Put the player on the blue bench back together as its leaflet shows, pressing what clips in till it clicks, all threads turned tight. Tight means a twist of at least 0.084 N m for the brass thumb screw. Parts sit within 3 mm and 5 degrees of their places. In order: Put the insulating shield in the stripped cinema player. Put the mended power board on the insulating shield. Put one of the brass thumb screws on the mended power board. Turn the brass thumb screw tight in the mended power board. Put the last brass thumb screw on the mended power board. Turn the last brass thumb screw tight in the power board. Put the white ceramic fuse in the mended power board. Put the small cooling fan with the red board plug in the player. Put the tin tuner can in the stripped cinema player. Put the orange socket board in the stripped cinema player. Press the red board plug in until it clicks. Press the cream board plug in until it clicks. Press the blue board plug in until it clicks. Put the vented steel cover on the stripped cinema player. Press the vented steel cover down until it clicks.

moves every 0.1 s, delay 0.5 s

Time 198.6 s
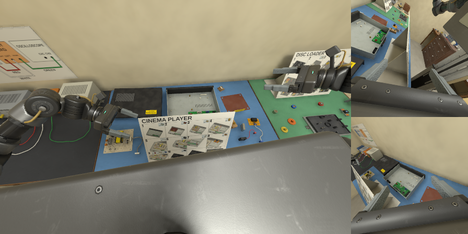C561 R601590341432550554563502578110e656578246 L458616299589542483498467406110e359589259

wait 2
R499501500
R497502501500499500500
R494503502500498501500
R492504503500498501500e499503506
R491505503500498501500e497508509
R488507504499497502500e497507509
R486508504499496502500e498505510
R484509505499496502500e498505512
R482510505500495502500e497506513
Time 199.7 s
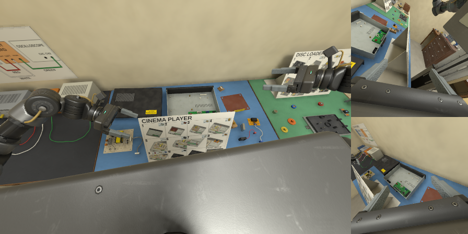C561 R600591341431550553562502579110e656578247 L458616299589542483498467406110e359589259

R480510505500494502500e496506515
R478511505499494501500e496506516
R476512505499494501500e495506518
R474512505500493501500e495505519
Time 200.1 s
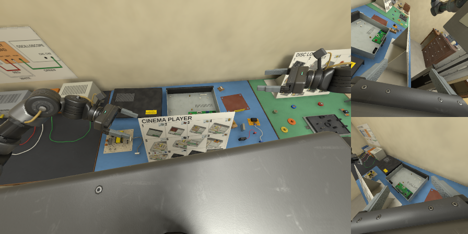C561 R595593343428549549558504581110e655580251 L458616299589542483498467406110e359589259

R474512505500493501500e495504519
R473512504499493501500e495503521
R473512503499492500500e494502522
R473513502500492499500e494500522
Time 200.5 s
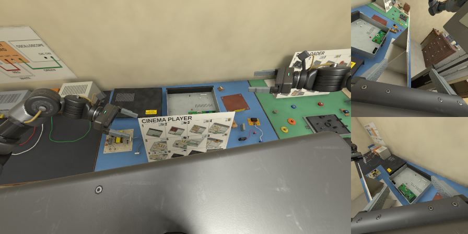C561 R587598345423547543552506585110e654583257 L458616299589542483498467406110e359589259

R474514502500492499500e494498522
R475514501500492498500e494497522
R477514500500492498500e495494522
R478515499500492497500e495492522
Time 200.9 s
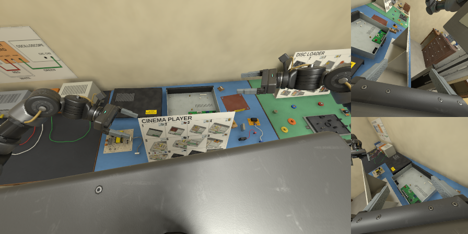C561 R576603347419547535543507590110e652584265 L458616299589542483498467406110e359589259

R480515499500492496500e495491521
R483515498500492495500e494491521
R487516498500493495500e495488520
R490517498500493495500e496486518
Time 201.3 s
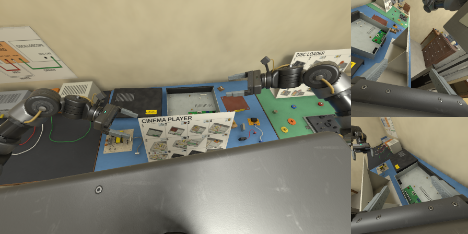C561 R565609348416548524532507595110e649584275 L458616299589542483498467406110e359589259

R493517497500494494500e497485516
R496516497500494494500e497486514
R500516498501495493500e497485514
R503516498501495493500e497484513
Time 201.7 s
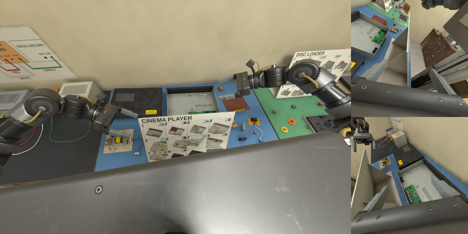C561 R556615348416553514521506598110e647581284 L458616299589542483498467406110e359589259

R505516498501496493500e497484513
R508515499500496493500e498484510
R511514499500497493500e498484510
R512513499501497493500e499485507
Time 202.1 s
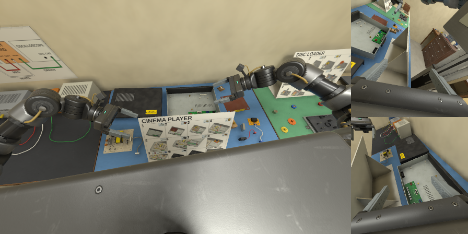C561 R553622347420559507512505599110e645575291 L458616299589542483498467406110e359589259

R513512499501498493500e499485506
R515511500501498493500e499487505
R516509500500499494500e500488503
R515509500500499494500e500488502
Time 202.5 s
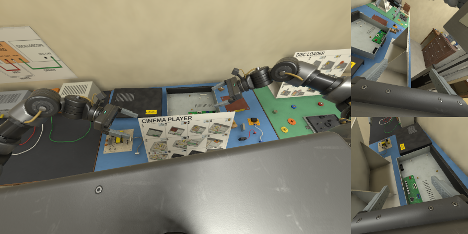C561 R555629346426567502505503600110e644568296 L458616299589542483498467406110e359589259

R514507500501499495500e500488504
R513506500501499495500e500488502
R513506499500500496500e501491500
R512505499500500497500e501493500
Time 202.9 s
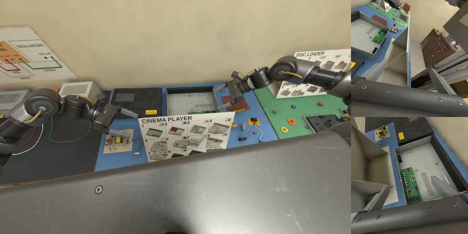C561 R561634346433574501502501600110e644562298 L458616299589542483498467406110e359589259

R510504500500500497500e500493500
R508502501
R505502500500499498500
R503501499
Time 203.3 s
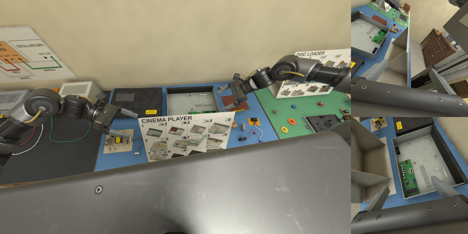C561 R567637346439579500501500600110e644557299 L458616299589542483498467406110e359589259

R501500500
hold
hold
L487503507501495503500
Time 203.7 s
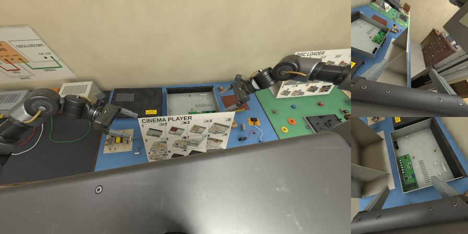C561 R571639346442581500501500600110e644555299 L458616299589542483498467406110e359589259

L473506515502490505500
L462509521503486507500
L457510524504484508500
L455510525504483509500
L454511526503482510500
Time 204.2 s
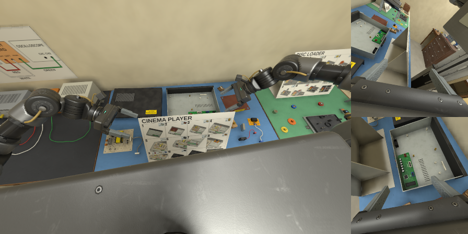C561 R572639346443582500500500600110e644554300 L458616299589542483498467406110e359589259

L454511526502482510500
L454511525502483510500
L453510525501483510500
L452510525501482510500
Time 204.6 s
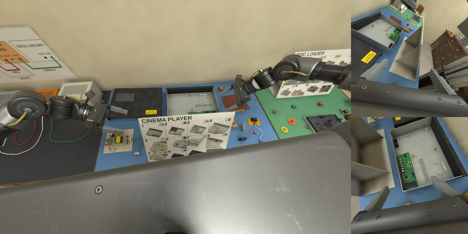C561 R572639346443582500500500600110e644554300 L444619307587550501518472406110e353584251

L452510525500482510500
L453511524499483510500
L453510524499483510500
L452510524498482510500
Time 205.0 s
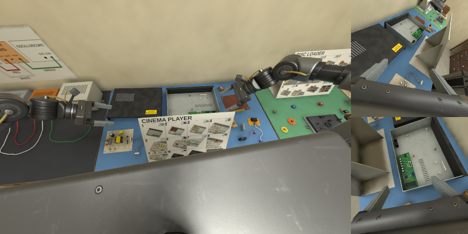C561 R572639346442582500500500600110e644554300 L422624319574562526547480414110e348577242

L452510523497482510500
L453511522497483509500
L459509520497485508500
L465508516497487507500
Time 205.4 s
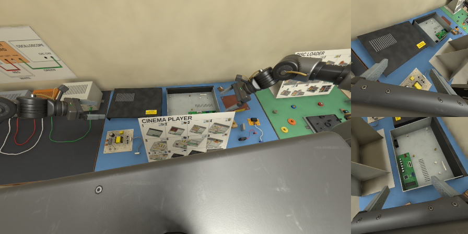C561 R572639346443582500500500600110e644554300 L405628328558571541567487427110e348575241

L480504510499492505500
hold
hold
hold
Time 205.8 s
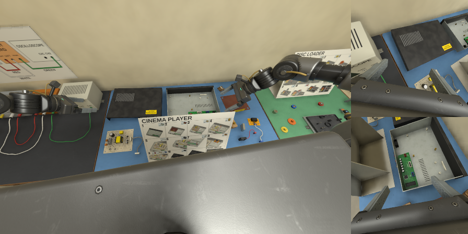C561 R572639346443582500500500600110e644554300 L385632338537579550584495446110e348574243

hold
B500500502
B500500507
B500500515
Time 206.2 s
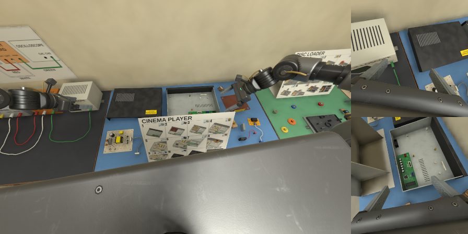C561 R572639346443582500500500600110e644554299 L375635342525582552590500457110e349575246

B500500523
L498500499 B500500530
R498500500 B500500537
L499500499 B500500545
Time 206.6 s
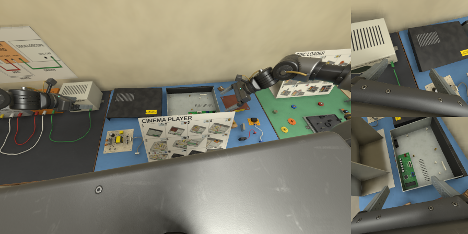C561 R572639346443582500500500600110e644554300 L375634342525582552590500457110e349575246

B500500551
L499500499 B500500556
B500500562
B500500568
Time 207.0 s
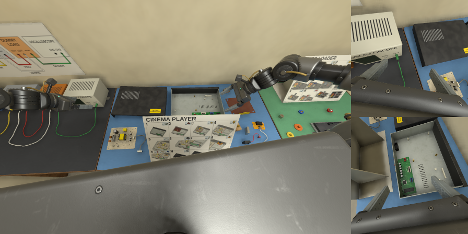C561 R572639346442582500500500600110e644554300 L375634342525582552590500457110e349575246

R499499500 B500500571
L500500499 B500500576
B500500578
B500500580
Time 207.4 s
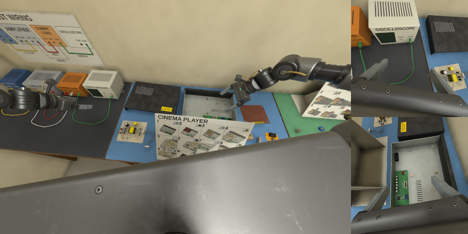C561 R571639346443582500500500600110e644554300 L375634342525582552590500457110e349575245

B500500582
B500500583
R500500500 L500500499 B500500584
B500500582
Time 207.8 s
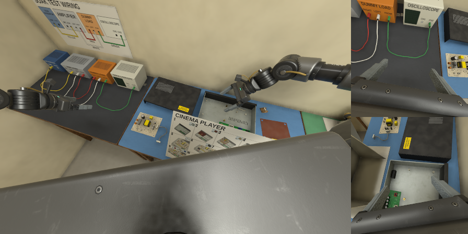C561 R571639346442582500500500600110e644554300 L375634342525582552590500457110e349575245

B500500582
B500500579
B500500577
B500500572
